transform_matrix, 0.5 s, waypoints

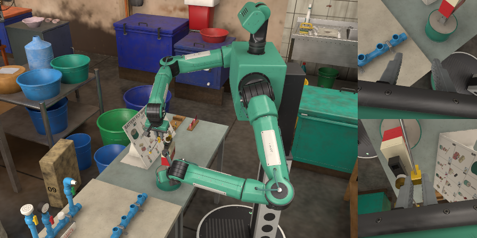R 501 61 330, -5 -38 -92, 97 -25 4, 15. L 444 345 305, 30 -64 -70, -91 -42 -1, 50. Base. Camera 337 1481 1277, 4 -86 -51, -100 -5 0
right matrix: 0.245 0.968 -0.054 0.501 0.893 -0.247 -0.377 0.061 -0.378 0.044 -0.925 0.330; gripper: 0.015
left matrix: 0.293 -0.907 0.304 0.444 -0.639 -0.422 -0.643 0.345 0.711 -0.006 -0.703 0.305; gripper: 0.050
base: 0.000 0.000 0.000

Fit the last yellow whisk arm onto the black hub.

right matrix: 0.169 0.982 -0.081 0.500 0.911 -0.187 -0.368 0.073 -0.377 -0.012 -0.926 0.331; gripper: 0.000
left matrix: 0.292 -0.907 0.305 0.444 -0.639 -0.422 -0.643 0.344 0.711 -0.007 -0.703 0.305
